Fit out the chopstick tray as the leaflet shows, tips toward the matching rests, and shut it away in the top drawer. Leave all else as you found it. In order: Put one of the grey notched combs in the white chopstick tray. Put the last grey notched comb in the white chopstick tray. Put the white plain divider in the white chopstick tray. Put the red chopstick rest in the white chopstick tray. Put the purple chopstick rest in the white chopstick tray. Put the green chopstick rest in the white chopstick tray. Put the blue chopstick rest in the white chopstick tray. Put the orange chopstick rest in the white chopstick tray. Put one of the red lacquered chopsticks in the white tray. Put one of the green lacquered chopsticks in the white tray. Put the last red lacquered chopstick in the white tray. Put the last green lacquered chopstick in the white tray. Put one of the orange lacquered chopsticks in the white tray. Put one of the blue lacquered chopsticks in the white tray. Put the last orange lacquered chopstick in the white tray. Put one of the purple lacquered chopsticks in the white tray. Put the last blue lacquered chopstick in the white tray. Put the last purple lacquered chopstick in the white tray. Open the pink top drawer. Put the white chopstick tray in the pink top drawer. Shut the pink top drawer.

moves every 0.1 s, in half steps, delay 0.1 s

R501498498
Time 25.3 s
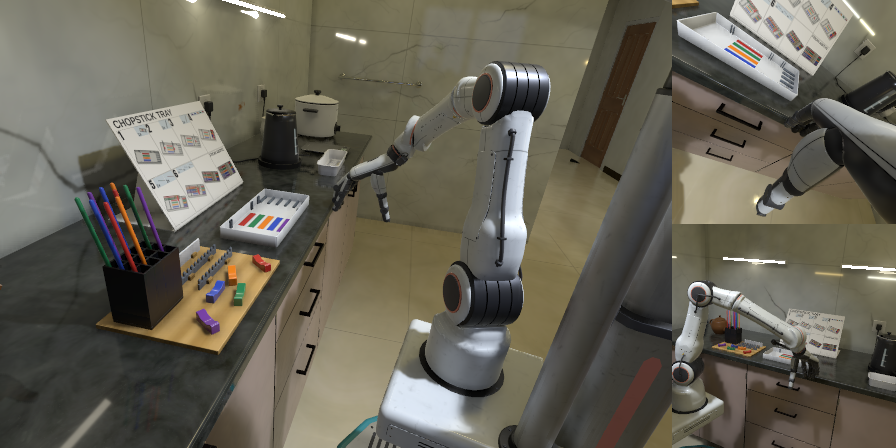C524 R529610524500600500408500539137t521485675i530648677m506649678r482650673l460647646e574509420

hold
Ri501500500m501500500r500485502l500497502
Ri503500500m502500500r501441491l502469509
Ri503500500m503500500r502416458l509424494
Rr503430424l510414454
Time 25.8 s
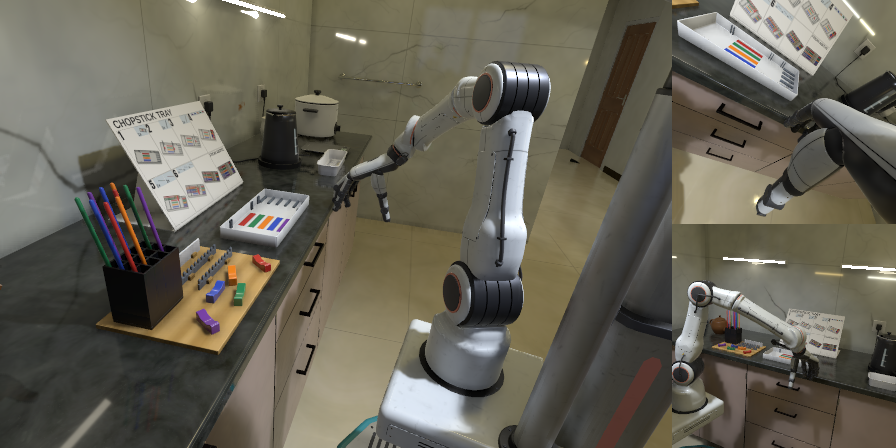C524 R529610524500600500408500539137t521485675i532648677m507649678r483607670l462626654e574509420

Rr501468434l506446436
R498500499r501495466l501486452
Ri501500500l500501478
Ri501498501r501501498l501502491
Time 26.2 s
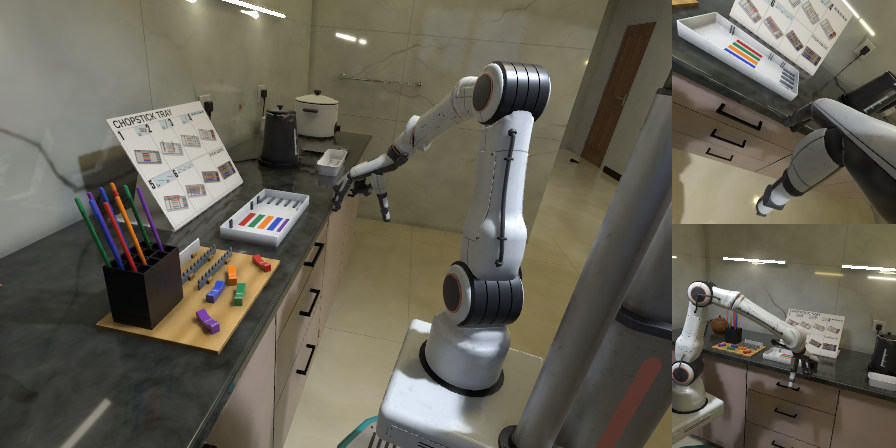C524 R529610524500600500408500539137t521484675i533648677m509649678r485557596l469555591e574509420

R501484498t500506501i500491501m500494500l501501495
R501462498t500511502i500486501m500488500
R500440500t500512501i500488500m500488500
R500426500t500513500i500490499m500488500
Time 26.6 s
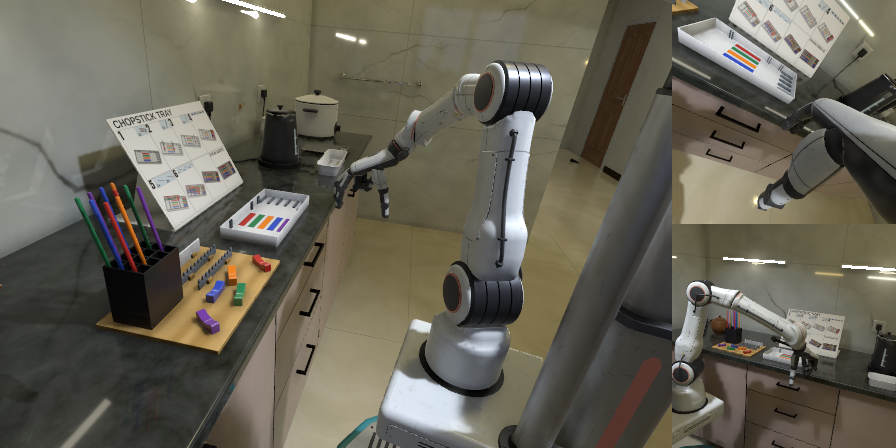C524 R529604524499600500408499539124t522493677i533636678m509640678r486557594l469556585e574509419

R500416500t500510500i500489500m500488500
R501414498t500511500i500488500m500488500
R501422498t500512500i500487500m500488500
R500434500t500510500i500488500m500488500
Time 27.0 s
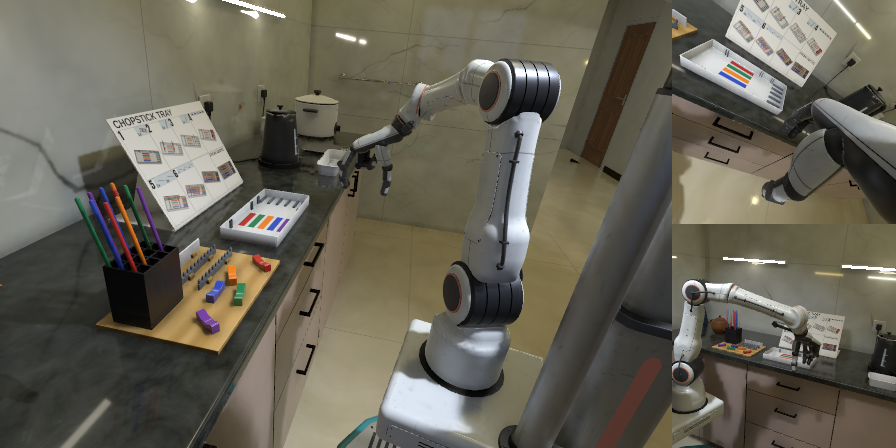C524 R529587524499600501408499539096t522507677i534622678m509625678r486557594l469556585e574508415

R500456500t500510500i500488500m500488500
Rt500510500i500488500m500488500
R498498499t500510500i500488500m500488500
Rt500510500i500488500m500488500
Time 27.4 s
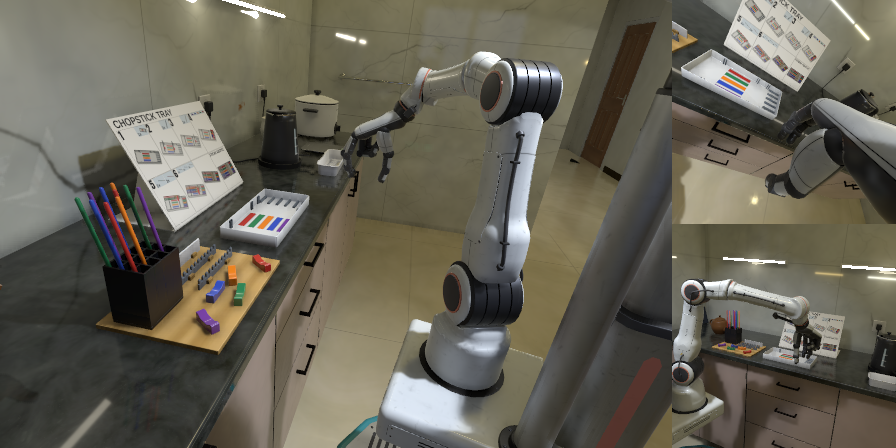C524 R529579524500600500408500539067t522520677i533606678m509610678r486557594l469556585e574508414

Rt500510500i500488500m500488500
R501500498t500510500i500488500m500488500
Rt500511500i500487500m500488500
Rt500511500i500494500m500488500
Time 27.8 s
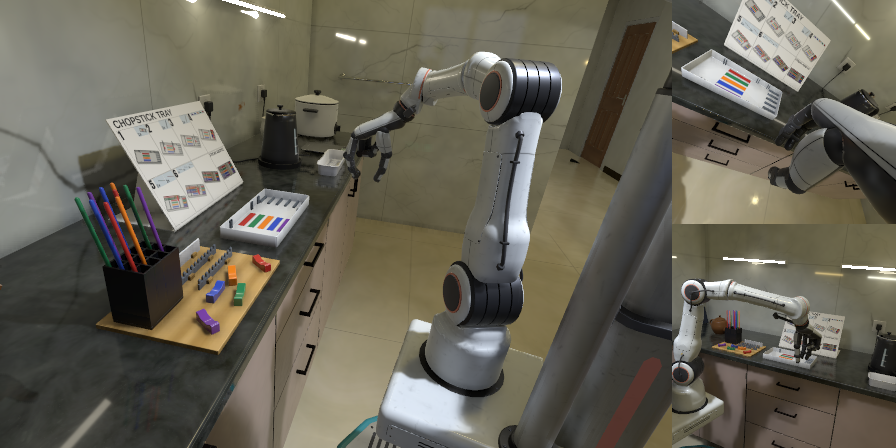C524 R529579524500600500408500538039t522532677i534591678m509594678r486557594l469556585e574508414

Rt500512500i500495500m500495500
Rt500512500m500495500
Rt500504499i500496499m500497499r500500499
Rt501511496i499493498m500491497r500500496l501500497
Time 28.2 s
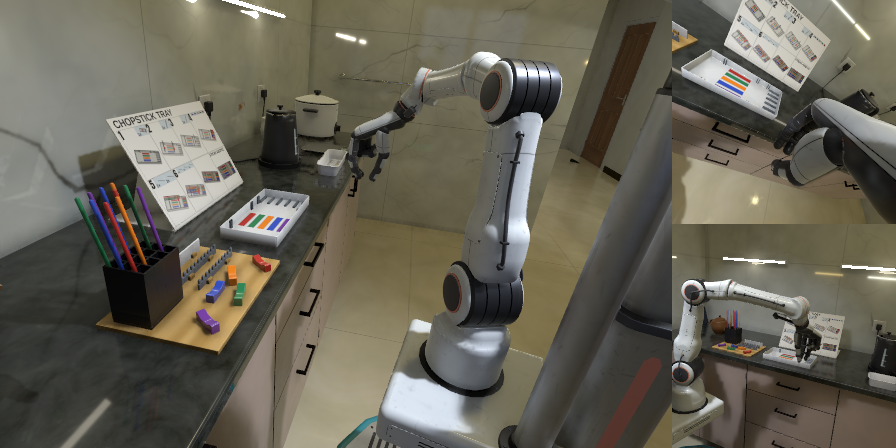C524 R529579524500600500408500538017t522547677i534584678m509585678r486557594l469556585e574508414

Rt500502500i500499500m500499500r500499500l501500500 B499501500
Rt500508498i500498499m500498499r500500499l501500499 B491505500
Rt500511497i499496498m500497498r500501496l500501497 B479510500
Rt499497501i500502501m500501501r500500501l500500501 B473514500
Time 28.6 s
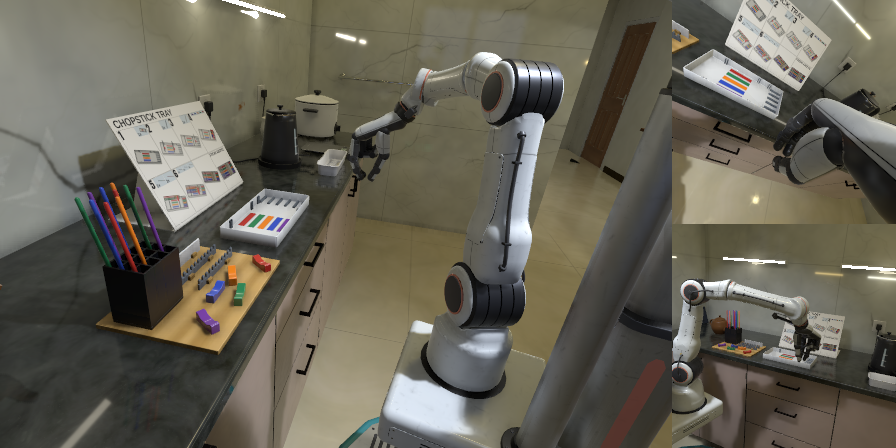C524 R530580522500600499408500538006t522554675i533580677m509581677r486557592l470556583e575508413

Rt499493503m500504502 B477512500
Ri501505502r500500503l500500502
Rr500500501l500500501
hold
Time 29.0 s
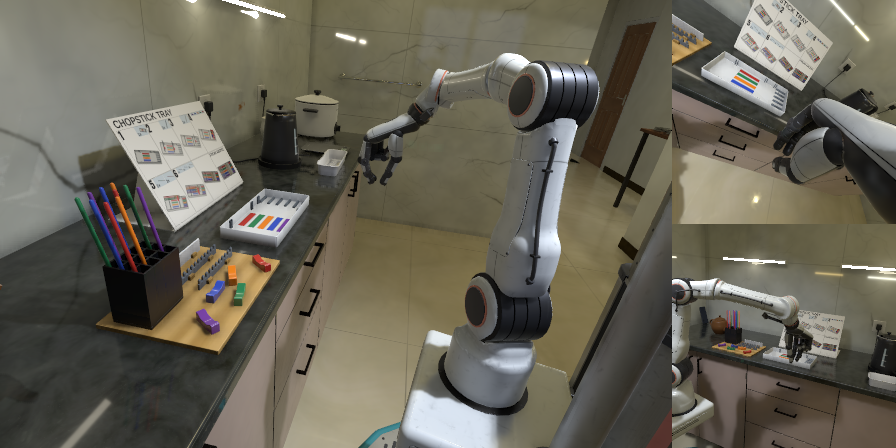C524 R537579515499600500408499539013t521549677i533583678m509583678r486557593l469556584e582508405

hold
hold
hold
R496500495
R478502476
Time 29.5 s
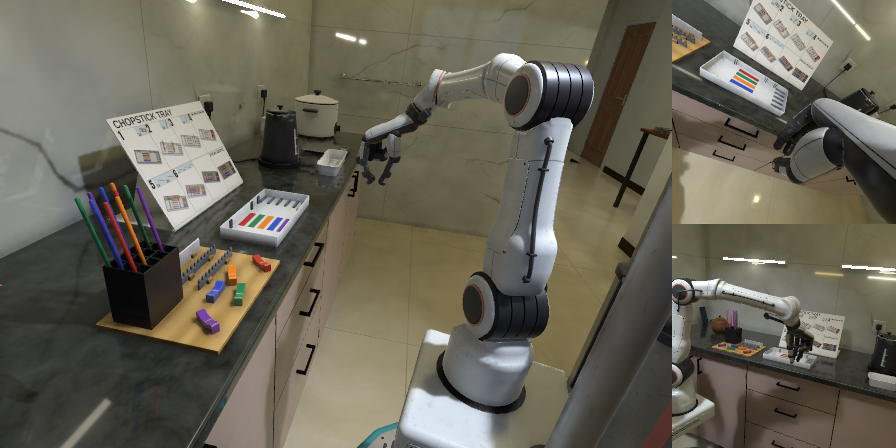C524 R536579515500600500408500538013t521549677i534583678m509584678r486557594l469556585e581508405

R454506450502498501500
R428508427501496503500
R415510414501496503500
R410512408502494504500
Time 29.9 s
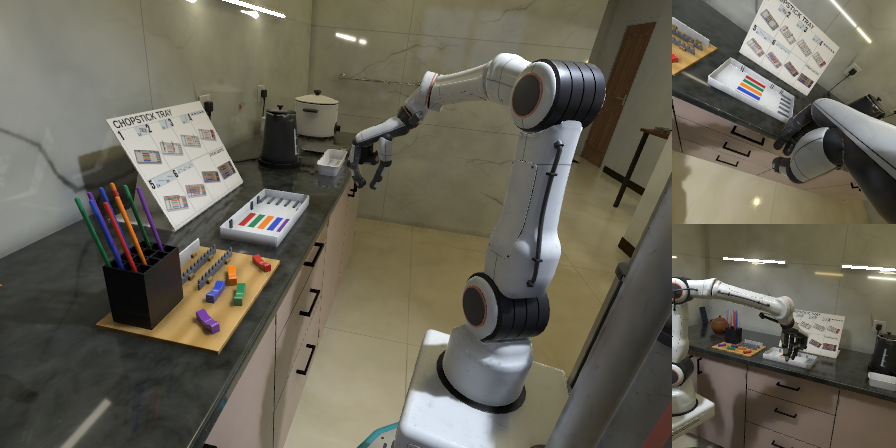C524 R526581506499600500407499537013t521549677i534583678m509584678r486557594l469556585e582507398

R408512404501494506500
R409512405501494506500
R409512405501494506500
R410512408500492507500
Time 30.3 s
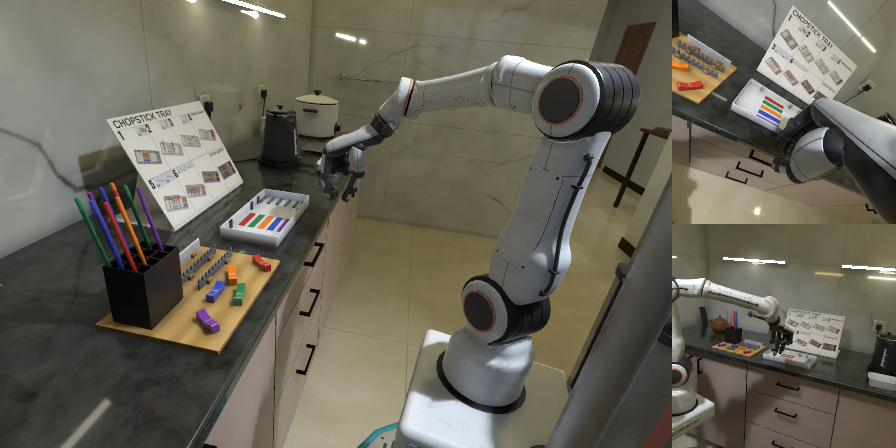C524 R509583488497600501406497534013t521549677i534583678m509584678r486557594l469556585e586507386

R408512407502492508500
R410512408502494508500
R409512405500494507500
R408512407500492507500
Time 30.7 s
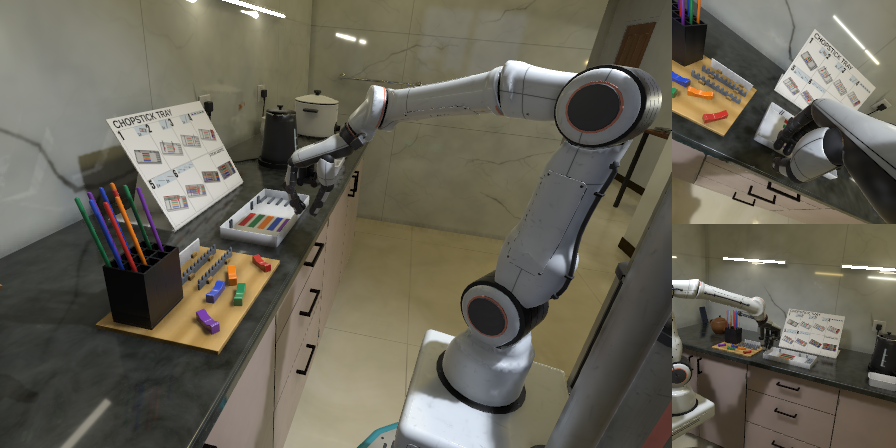C524 R486587465494600503404493529013t521549677i534583678m509584678r486557594l469556585e591508383

R408512407500492507500
R410512408500494507500
R408512407499494509500
R408512407500494507500
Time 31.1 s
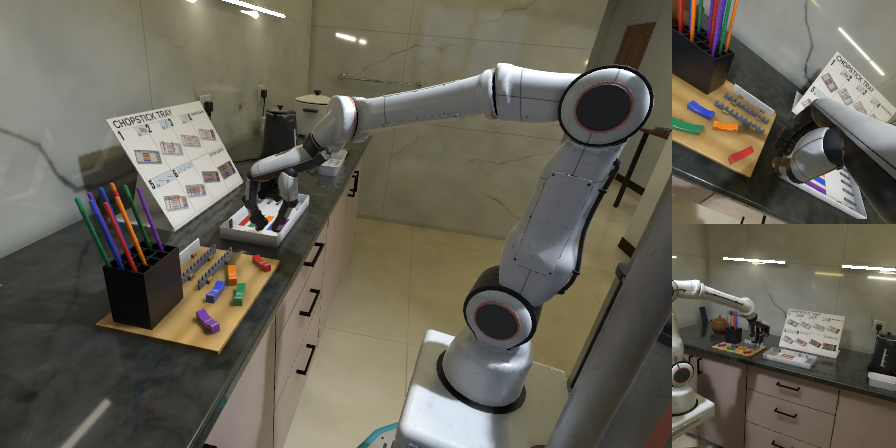C524 R466590445491600503403491524013t521549677i534583678m509584678r486557594l469556585e591507387

R414512413500494507500
R428508427
R448504447498498506500
R473502473
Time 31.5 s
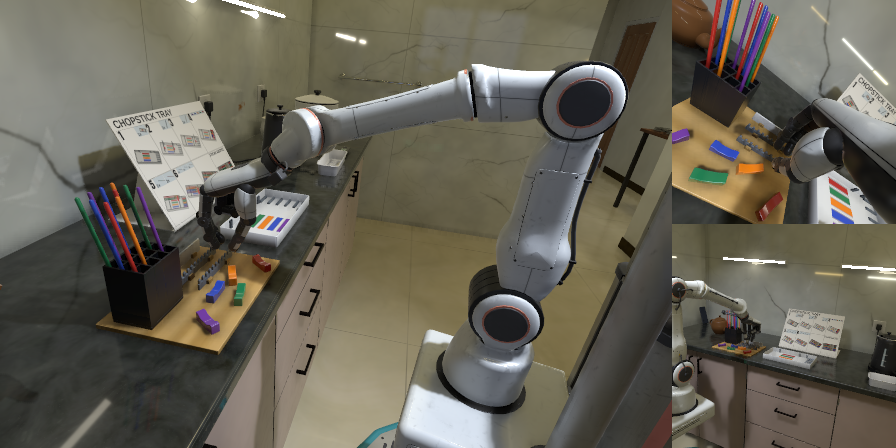C524 R448593426489599503403488520013t521549677i534583678m509584678r486557594l469556585e584507391

hold
hold
R502498501
R502502501
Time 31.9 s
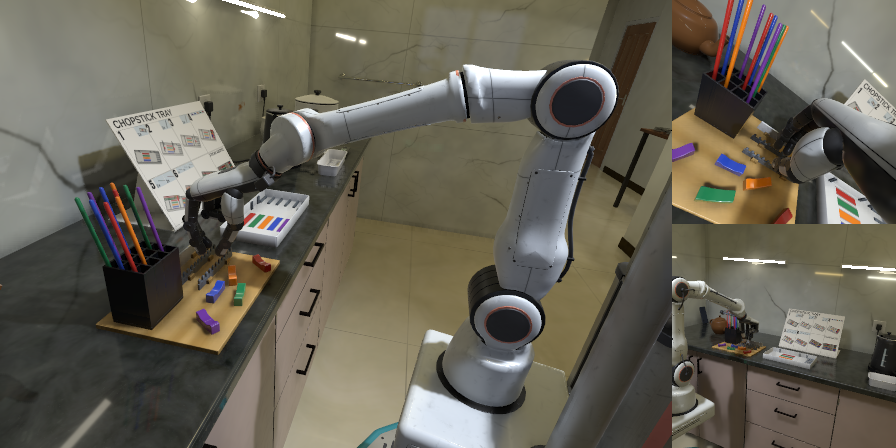C524 R444593423487599503403486520013t521549677i534583678m509584678r486557594l469556585e582507392

R505516508
R506532513500502500500
R505536510
R504530505
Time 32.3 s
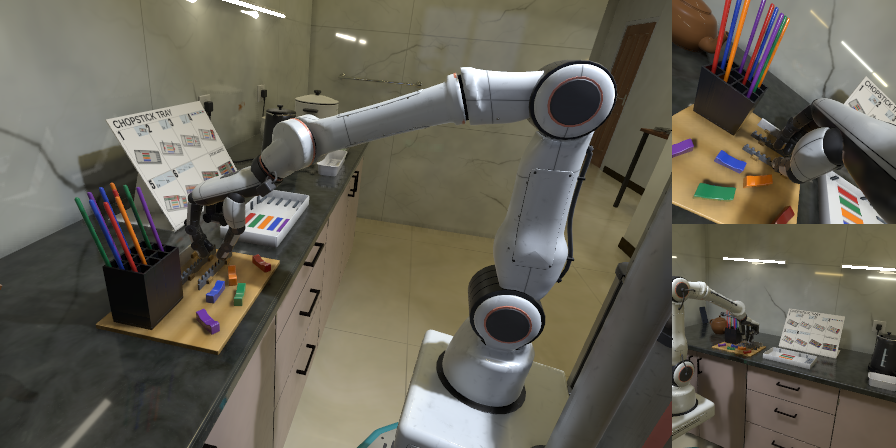C524 R444597424487599503403486520013t521549677i534583678m509584678r486557594l469556585e581507392

R503524502
R502522501
R502514501
hold
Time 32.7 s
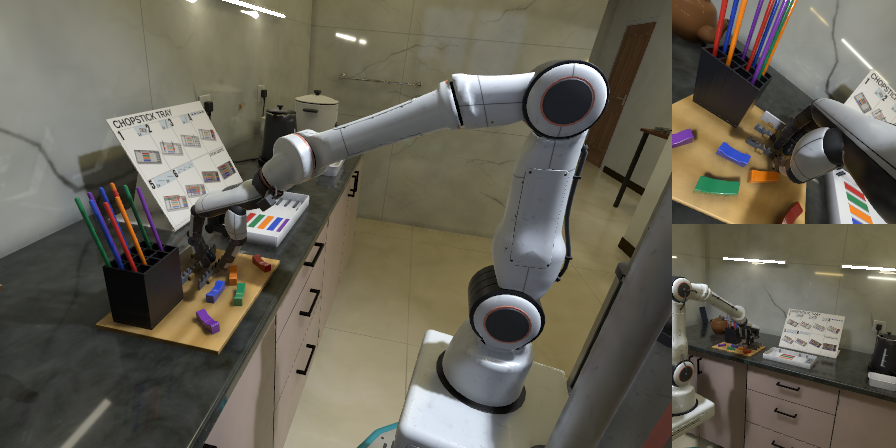C524 R445603424487599503403486521013t521549677i534583678m509584678r486557594l469556585e579507393

hold
Rt500505500i500496500m500497500
Rt500507500i500494500m500495500
Rt500507500i500494500m500495500
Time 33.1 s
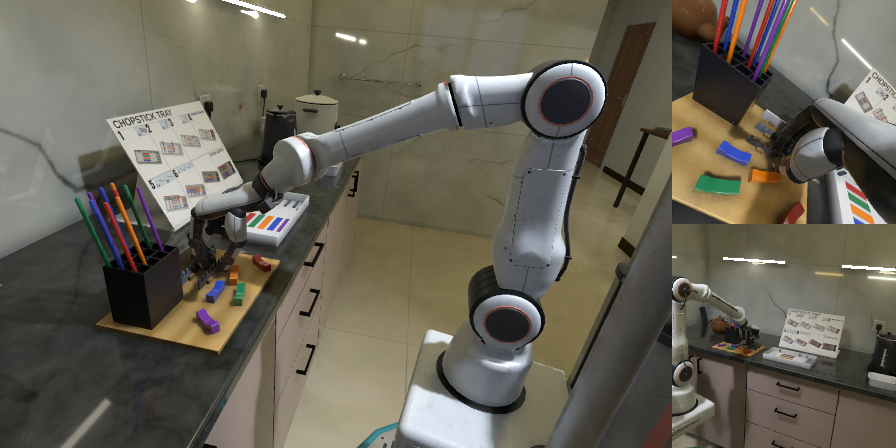C524 R445603425487599503403486521012t521550677i534582678m509583678r486557594l469556585e579507393

Rt500506500i500494500m500495500
Rt500501499i500498499m500495500
Rt500504499i499497499m500499500
Rt501509497i499496498m500498498r500500498l501500499
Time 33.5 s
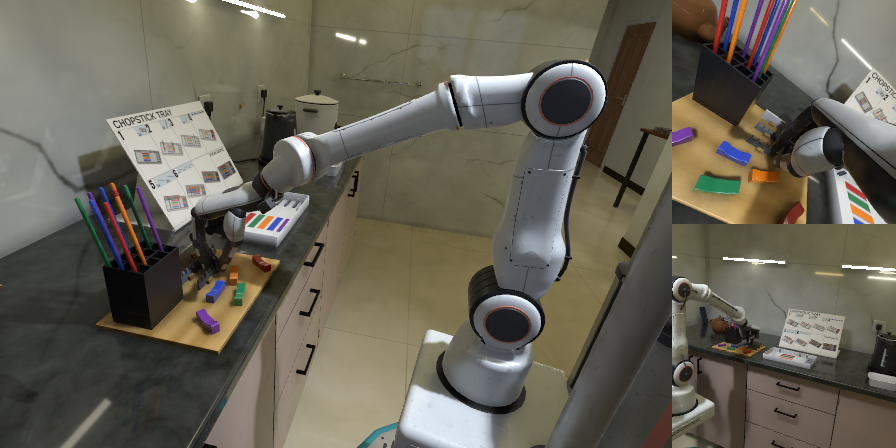C524 R445603425487599503403486521002t521555678i534577679m509577679r486557594l469556585e579507393

Rt502514495i499494498m500497497r500500496l501501496
Rt502516495i498493498m500495497r500500496
Rr500500496l501501496
Rr500500496l501501497
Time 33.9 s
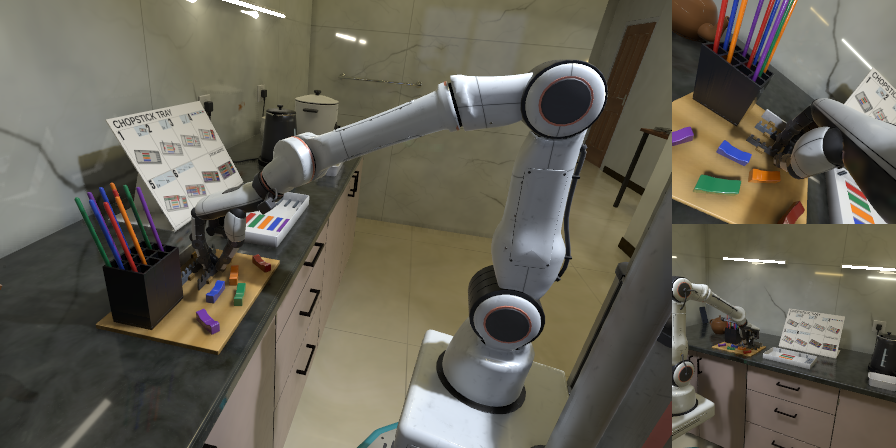C524 R445604425487599503403486521000t521556677i534576678m509577677r486557591l470556582e579507393

R500484500t501513496i499493497r500500496l501501497
R500462500t501512496i499494497m499496498r500501496l500501497
R502446508500504500500t501511497i499494498r500501496l500501497
R506444520500510500500t501510497i499495499r500501496l500501497
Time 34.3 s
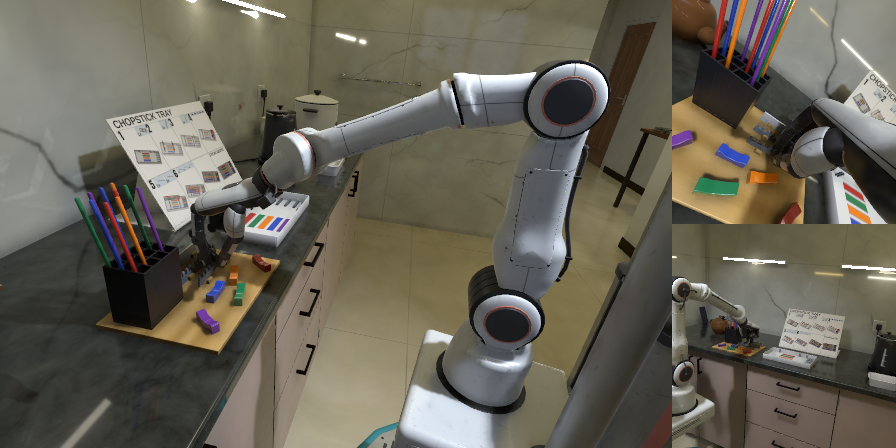C524 R445600425486599503403486521000t521556677i534576678m509578678r486557586l470558577e580507393

R510456535501520498500m500496499r499501496l500501497
R513470549499534497500i499495498l500501497
R513482556499546497500r499502498
R512490558501550496500t501509497m500496498
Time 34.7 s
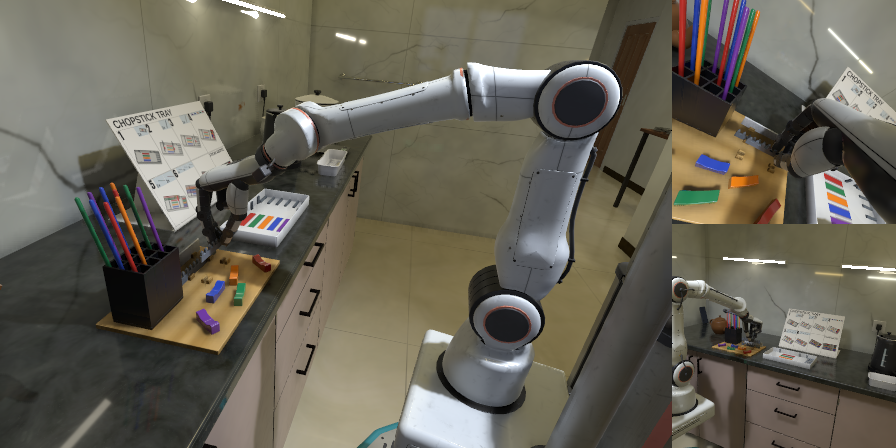C524 R446590432488599504408487536000t521556677i534576679m509578678r486558581l469559573e583507392

R512494555502550494500r500502499
R511498553502552494500r500502499
R509498552503552495500i499496499
R509500552503552495500t502509497
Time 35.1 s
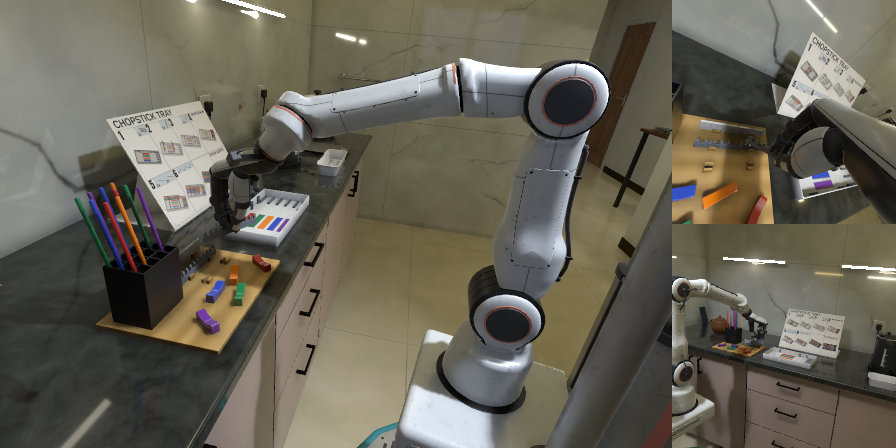C524 R449589444493600506427491568000t521556677i534576678m509578678r486560580l469560572e579507393

R510504550503552495500
R510506550503552495500
R512506551502552494500
R511506553502552494500
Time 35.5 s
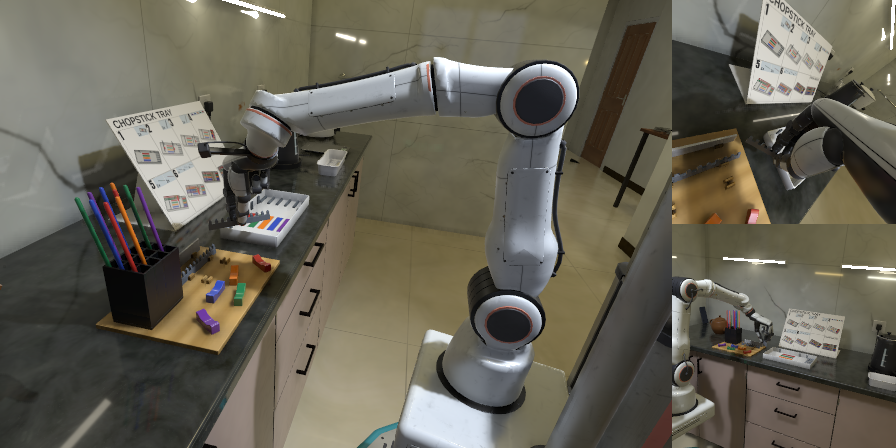C524 R452589455498600508459492591000t521556677i534576679m509578678r486561579l469560572e569508395

R512506555501552496500
R512508558501552496500
R514512559502548494500
R513522556500542493500
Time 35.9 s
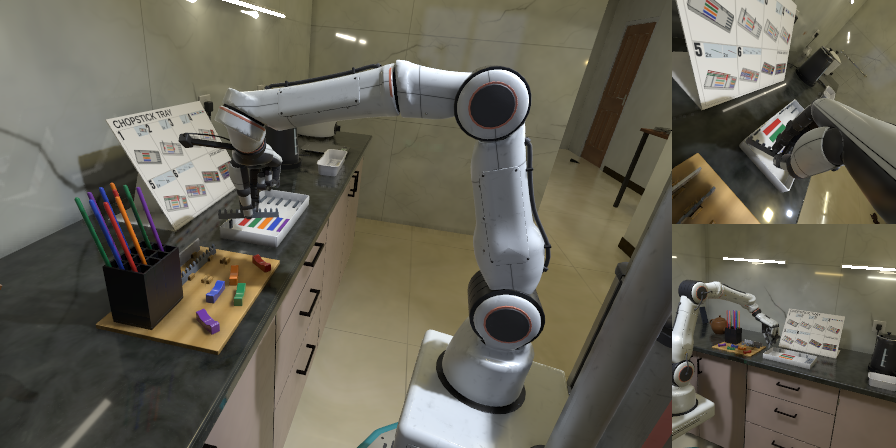C524 R454590467503600507497493600000t521556677i534576679m509578678r486561579l469560572e556512400

R510524543501532496500
R506516523499518497500
hold
R503500499501500498500
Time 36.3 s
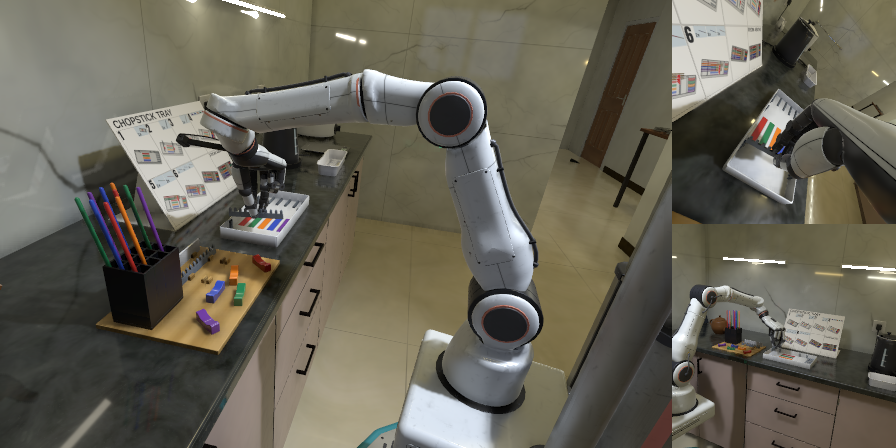C524 R456594476508600505520493598000t521556677i534576679m509578678r486561579l469560572e546516405

hold
hold
hold
R503504499500502500500
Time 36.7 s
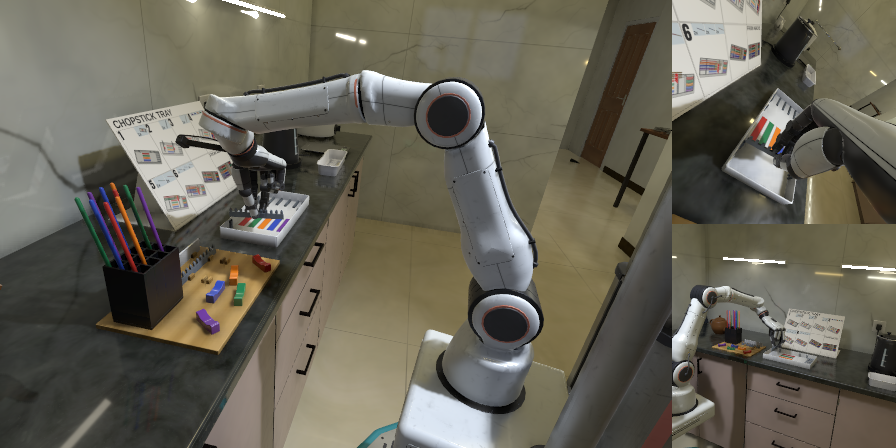C524 R456594476508599506520493598000t521556677i534576679m509578678r486561579l469560572e546516405

R503508499500504500500
R501508498500506500500
R503506499500506500500
R503508502
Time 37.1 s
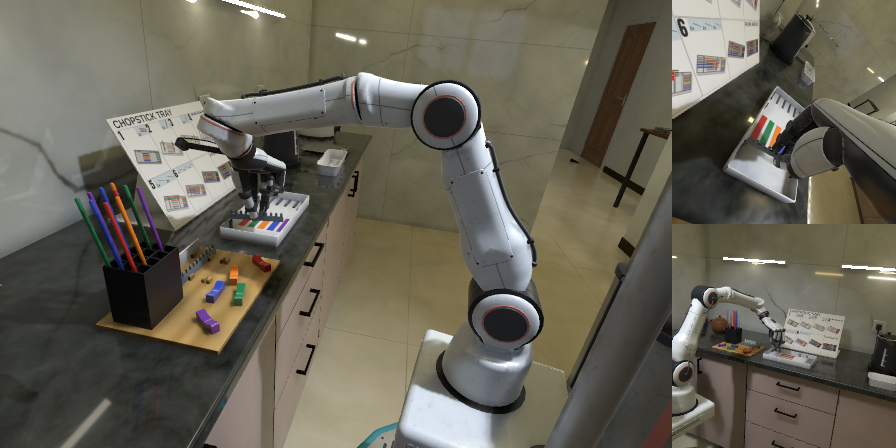C524 R456596476509599505524493597000t521556677i534576679m509578678r486561579l469560572e544517405

R502506504
R501504503
R501504503
R499504504
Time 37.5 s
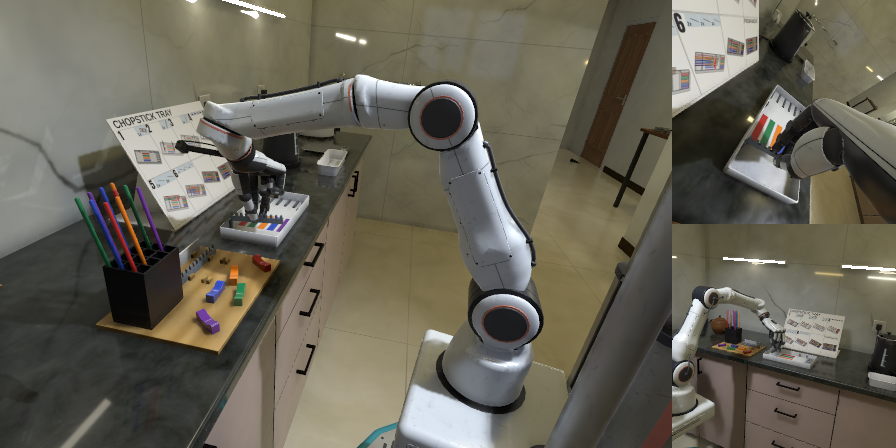C524 R456598477509599505524493597000t521556677i534576679m509578678r486561579l469560572e544517406

R501504503499500502500
hold
R502502497501500503500
R501502496
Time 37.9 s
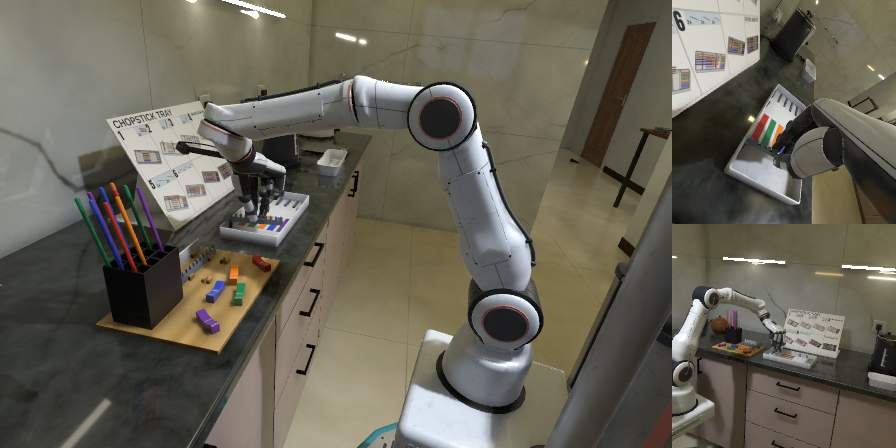C524 R456599477508600505524493597000t521556677i534576679m509578678r486561579l469560572e543518406

R502502497
R503502499501500503500
R503502502
R505502503501500503500
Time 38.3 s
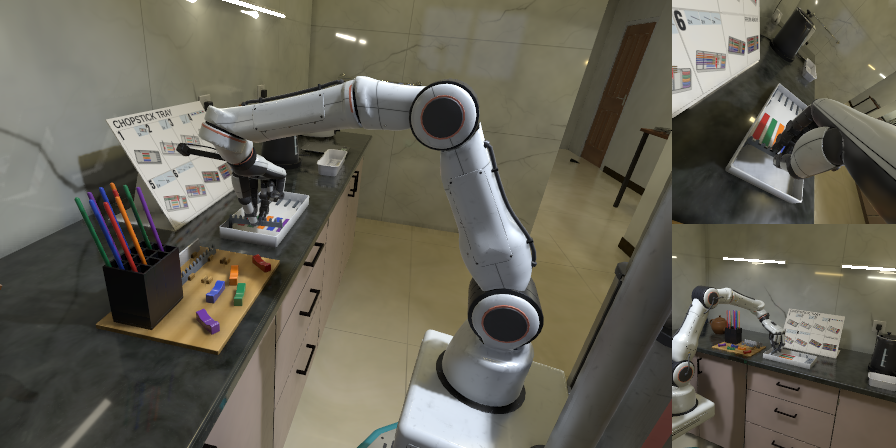C524 R456600476506600505525493597000t521556677i534576679m509578678r486561579l469560572e544517406

R505504503501500503500
R507506500501500506500
R507510497502500508500
R507512497
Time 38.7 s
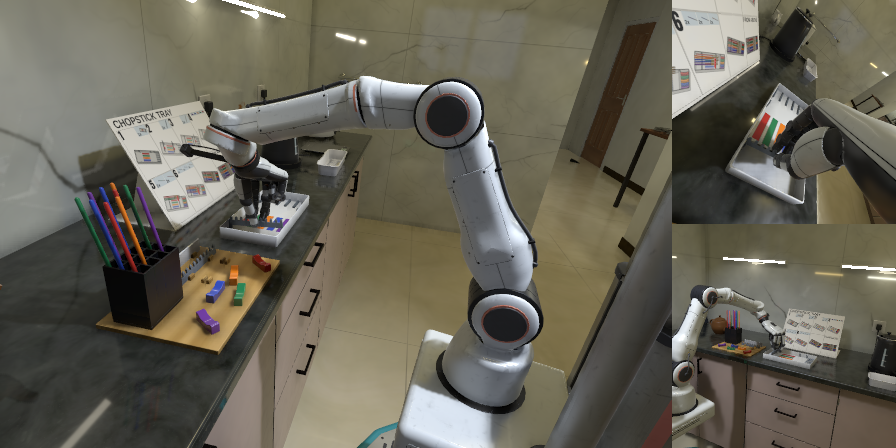C524 R456601477503600506525493597000t521556677i534576679m509577678r486561579l469560572e546516405

R504510498501500503500
R502508501
R502508501
R503510499
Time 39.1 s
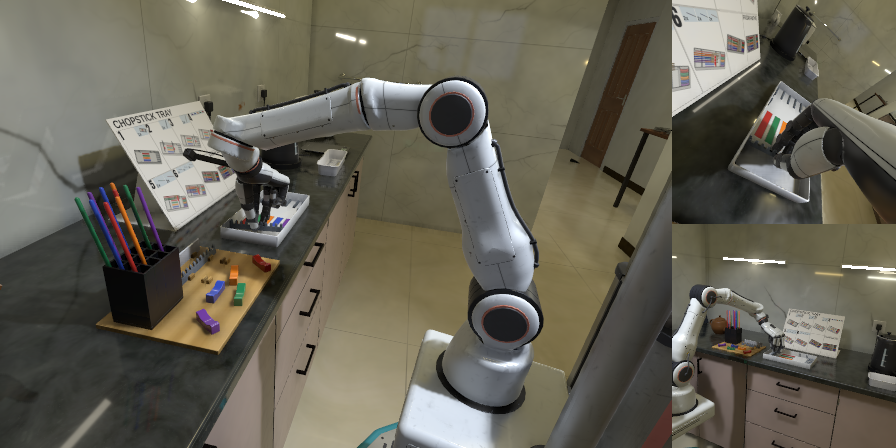C524 R457604477501600506525494597000t521556677i534576679m509577678r486561579l469560572e547516405

R503510499
R503508499
R502504501
R502498501
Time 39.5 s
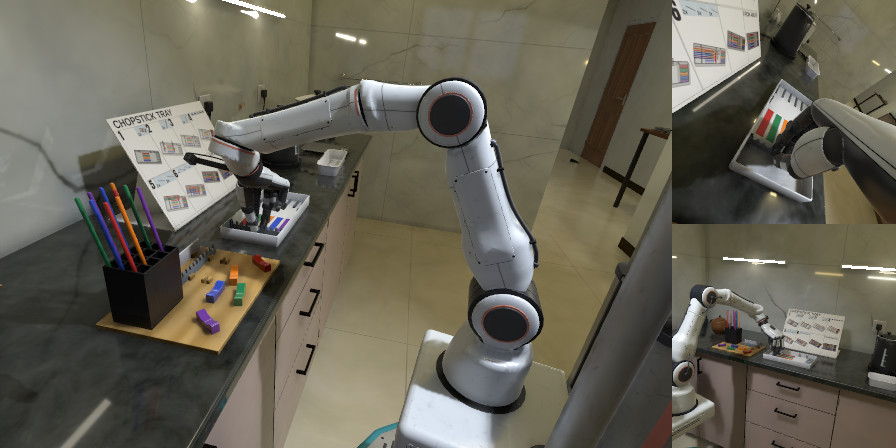C524 R457606476501600506525494597000t521556677i534576679m509578678r486561579l469560572e546516405

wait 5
Rt501505499i499497499m500498499
Rt500501500i500499500m500499500
Rt500499500i500501500m500501500
Rt500499500i500502500m500502500
Rt500498500i500503500m500503500
Rt500498500i500503500m500503500
Rt500495500i500506500m500504500r500498503l501498503
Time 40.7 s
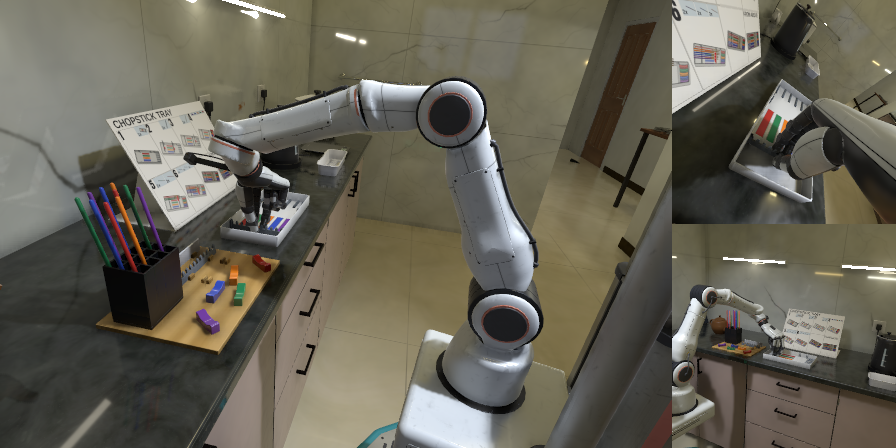C524 R457606477501600506525494597004t521553677i534578679m509580678r486561579l469560572e546516405

Rt500497500r500499505l501497504
Rr500496507l501497508
Ri500500499r500498508
R501486498r500499506
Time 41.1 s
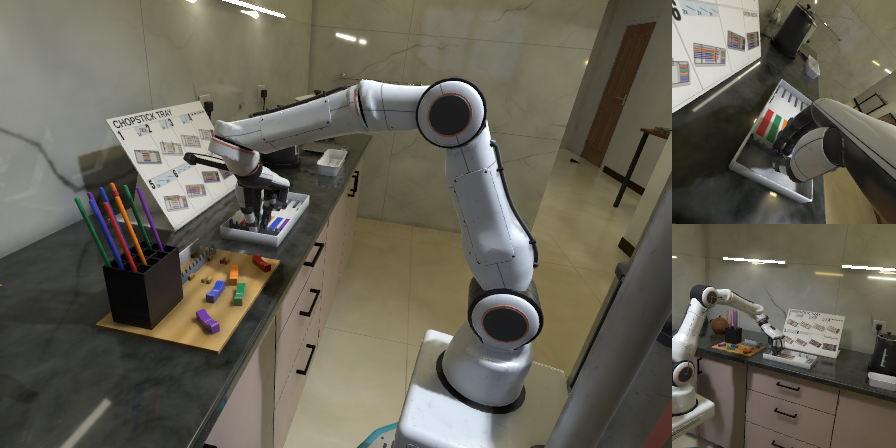C524 R457606477501600506525494597013t521550677i534584679m509583678r486559585l470556577e546516405

R501460496r500500506l500500502
R497440486500492500500r500500503l500500503
R488440463502476501500r500500503
R480452444503460502500l501500502
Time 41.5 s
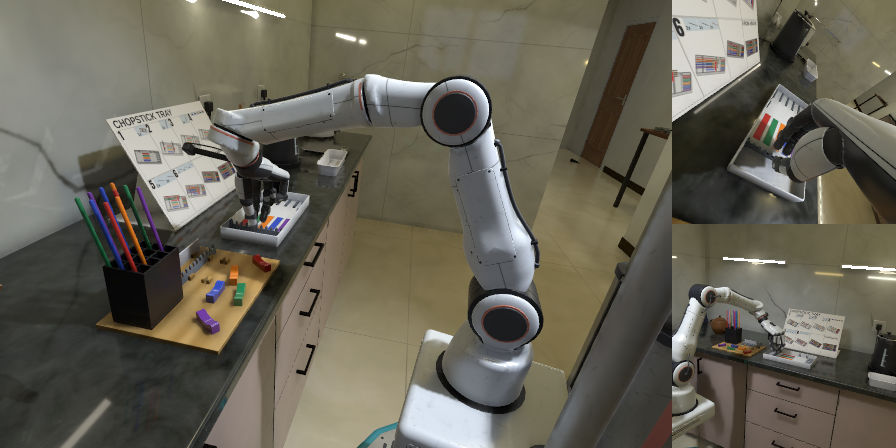C524 R456598475501600506523493597013t521550677i534583678m509584678r486557592l469556582e548515404

R477468437503450502500
R477480440503444502500
R480488444503444502500l500500501
R481492445502444504500
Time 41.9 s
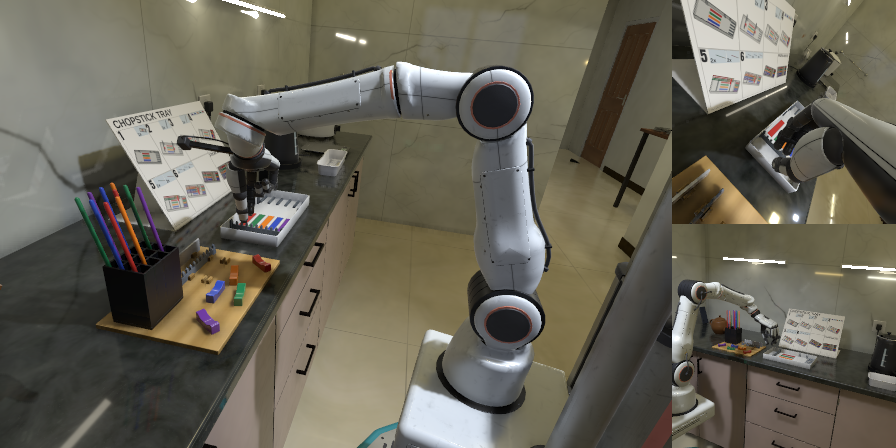C524 R451591463498600509487491599013t521550677i534583678m509584678r486557594l470556584e560510398

R482496447502444504500
R483498449502444504500
R482498447501442503500
R481498449499444504500
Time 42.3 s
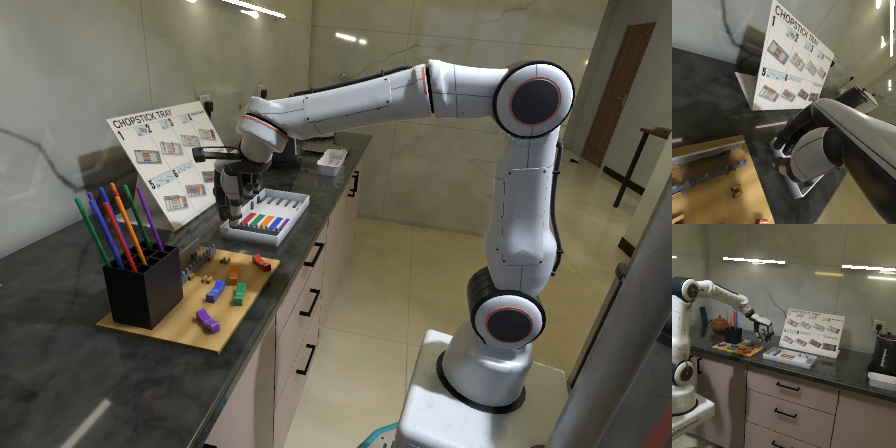C524 R446590451493599510447487584013t521550677i534583678m509584678r486557594l470556585e570508395

R481500449501444506500
R481502449501446506500
R482504450499450504500
R481506452499454504500
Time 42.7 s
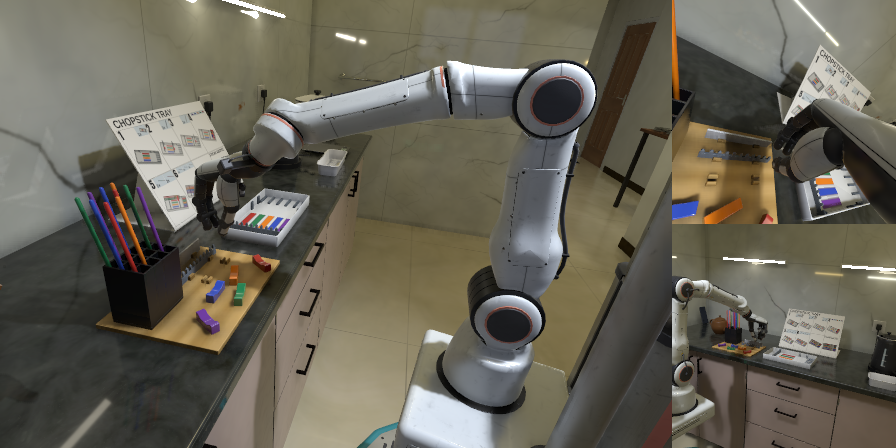C524 R441590439488599508418485555013t521550677i534583678m509584678r486557594l470556585e576507394

R481508452499458504500
R480514451501460503500
R485512464499472502500
hold
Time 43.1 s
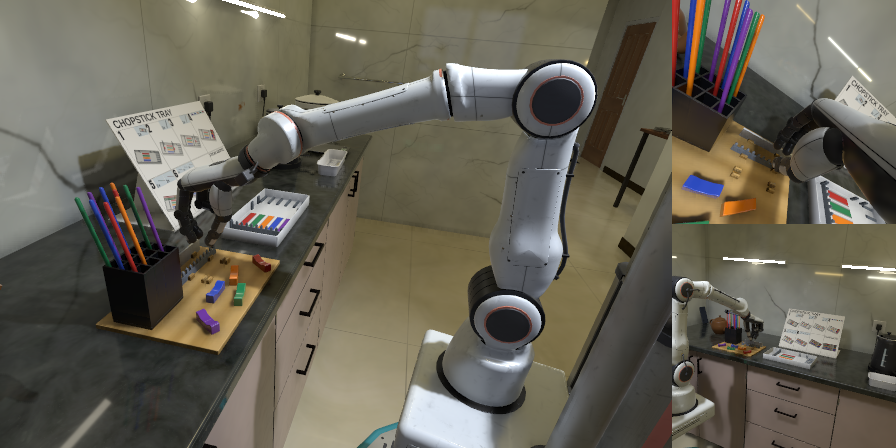C524 R436592428484599506405483525013t521550677i534583678m509584678r486557594l470556585e575507394

R499500497496498502500
hold
hold
hold
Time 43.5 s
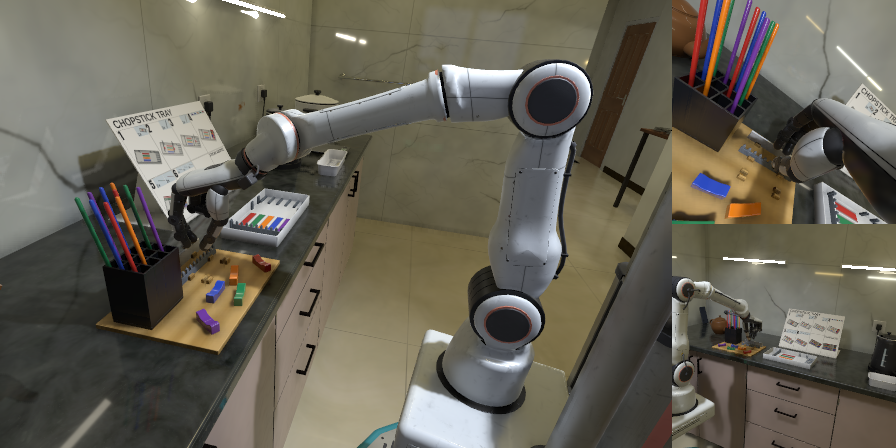C524 R435593426483598504404483520013t521550677i534583678m509584678r486557594l470556585e575507394

hold
hold
R503500502
hold
hold
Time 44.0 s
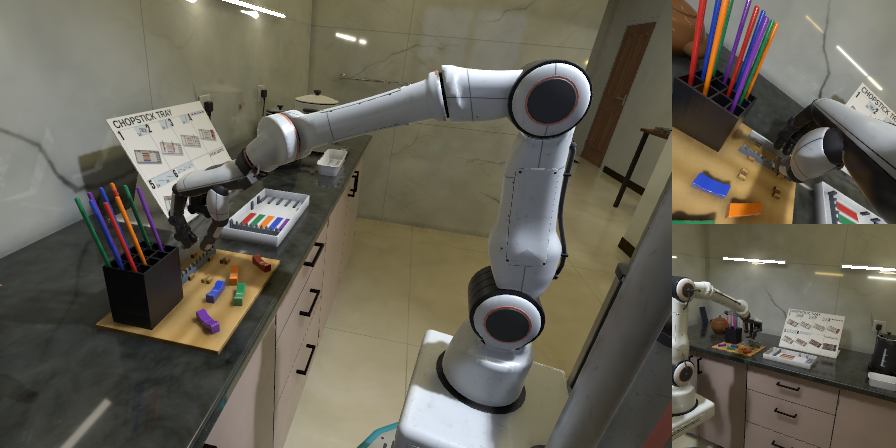C524 R435593426483598504404483520013t521550677i534583678m509584678r486557594l470556585e575507394

R502518501
R502536501
R502538501
R502526501
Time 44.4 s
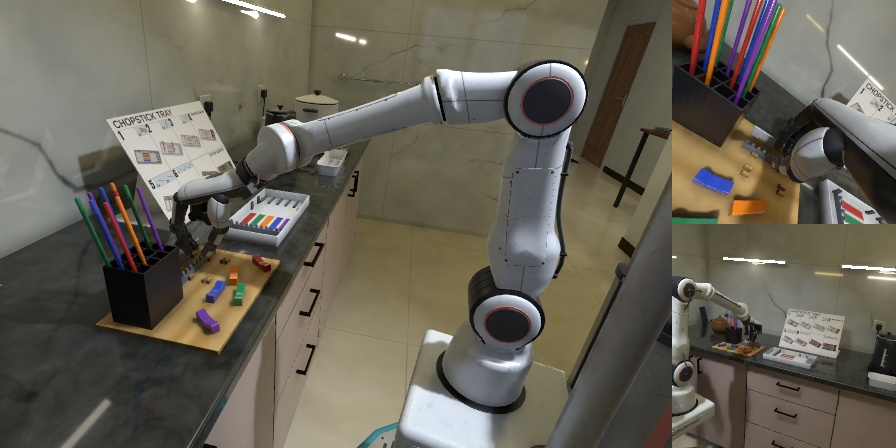C524 R435598427483599504404483520013t521550677i534583678m509584678r486557594l470556585e573508395

R503524502
R502522501
R502512501
hold
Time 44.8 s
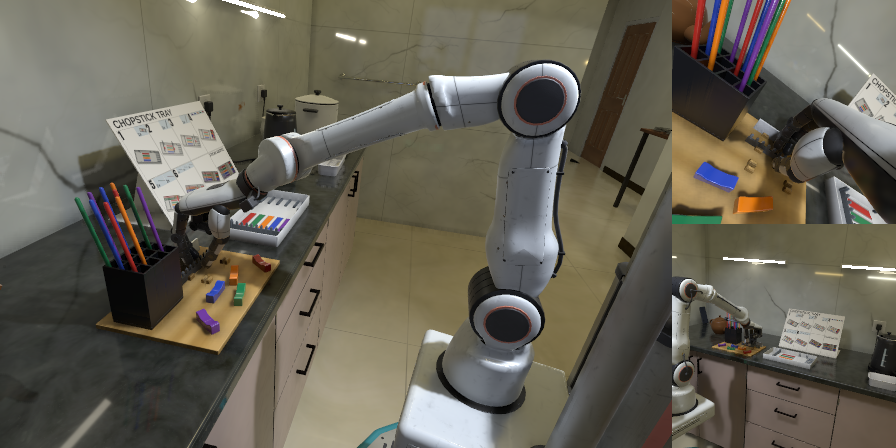C524 R435603427483598504404483520012t521550677i534583678m509583678r486557594l470556585e572508395

hold
Rt500505499i500498500m500498500
Rt500507499i500496500m500496500
Rm500495500
Rt500504500i500496500m500495500
